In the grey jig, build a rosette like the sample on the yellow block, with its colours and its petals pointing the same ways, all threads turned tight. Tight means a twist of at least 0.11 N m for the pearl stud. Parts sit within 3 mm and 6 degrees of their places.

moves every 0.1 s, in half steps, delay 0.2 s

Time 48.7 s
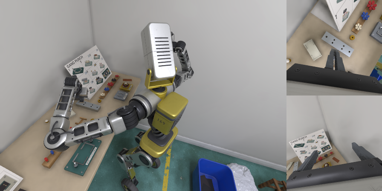C541 R532599512424533556559498581110e612639500 L424667422496592540600500509006e429641335

L579500569501514498500
L579500569500514500500
L579498569500514500500
L579498569500514500500
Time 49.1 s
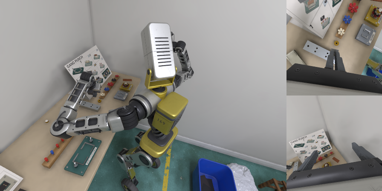C541 R532599512424533556559498581110e612639500 L439667436500592540600500500006e427644348

L578500570502514501500
L577500569503514499500
L576502567501514498500
L570508560500514500500
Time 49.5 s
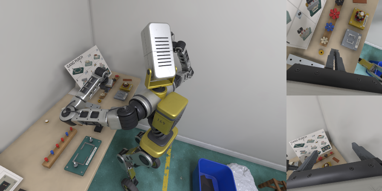C541 R532599512424533556559498581110e612639500 L456667451504592540599500489006e429645368

L560518551502512501500
L547532541501508498500
L537546531501506498500
L523552523
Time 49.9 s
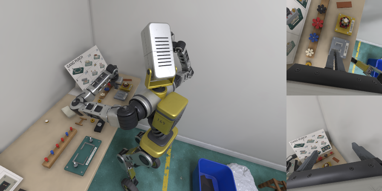C541 R532599512424533556559498581110e612639500 L471669464508592539598500479006e434645384

L514554512500504500500
L508548505
L503536502
L500522500
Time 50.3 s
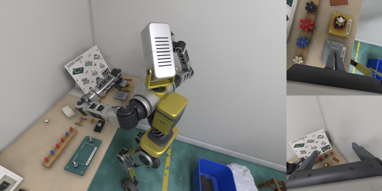C541 R532599512424533556559498581110e612639500 L477680469510592539597500476006e438650388

L500512500
L500506500
hold
hold
